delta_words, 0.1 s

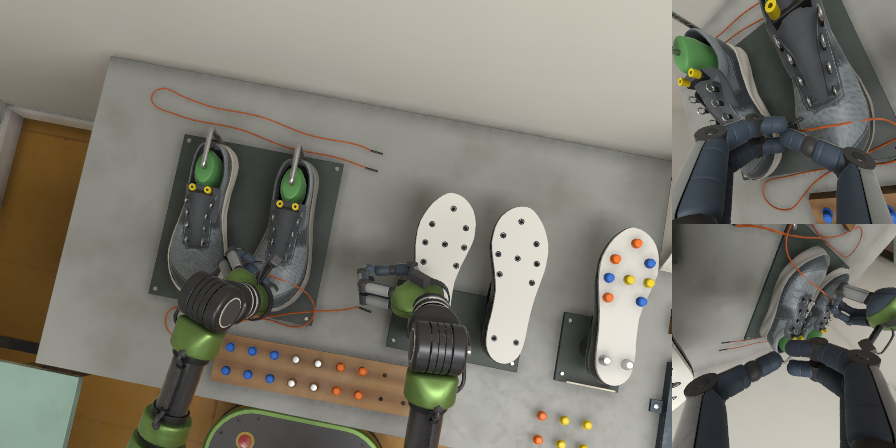R 40 1272 91, -64 64 43, -77 -51 -39, 3, tips 0 -11 129, 12 10 130, -12 10 131. L -175 1342 109, -11 85 51, 73 42 -54, 0, tips 0 4 128, 12 -5 131, -12 -4 130. Base. Camera 1452, -1 99 13, 100 1 0

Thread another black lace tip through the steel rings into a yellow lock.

R left 22 down 3 away 4 tipnear 1 cw 1 tipleft 1 close 1t500500500i500500500m500500500 L left 6 down 12 away 10 tipnear 2 cw 6 tipleft 2t500498499i500502498m500502499 B500500500
